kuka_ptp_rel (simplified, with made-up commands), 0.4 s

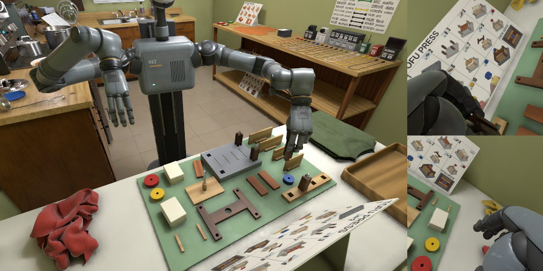R joints 50 77 -15 117 -105 94 -137, 494 -205 308, 0 0 -100, 100 0 0, 96, tips 17 -13 122, 29 106 123, 6 107 125, -18 107 121. L joints 58 63 -40 84 76 -66 6, 709 307 203, 1 0 -100, -93 38 -1, 17, tips 17 -28 123, 25 -61 125, 6 -61 124, -14 -43 56. Torso joints 619. Camera 1155 -154 672, -76 25 -60, 31 95 0

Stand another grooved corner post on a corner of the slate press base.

L: PTP_REL {A1 -1.09, A2 -1.59, A3 1.82, A4 5.23, A5 6.75, A6 -2.28, A7 -11.43}
L: GRIP(1.9)
